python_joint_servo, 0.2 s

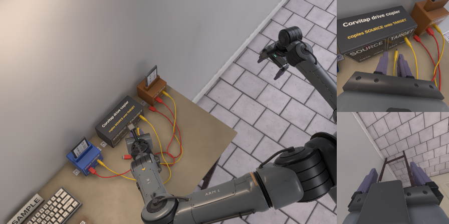R joints 17 -5 -7 88 11 -101 77, 536 -163 963, 6 9 -99, -98 -18 -7, 94. L joints 25 70 -68 84 1 -4 -105, 525 477 909, 73 -14 -67, -19 -98 0, 28. Torso joints 577. Base. Camera -33 632 2144, 42 -23 -88, -45 -89 2
right.servo_j([0.300, -0.081, -0.125, 1.531, 0.193, -1.771, 1.346])
right.gripper.move(0.094)
left.servo_j([0.435, 1.221, -1.188, 1.464, 0.017, -0.072, -1.838])
left.gripper.move(0.028)
torso.move(0.577)
base.move(0.000, 0.000, 0.000)

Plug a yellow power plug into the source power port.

left.servo_j([0.449, 1.188, -1.195, 1.436, 0.003, -0.047, -1.875])
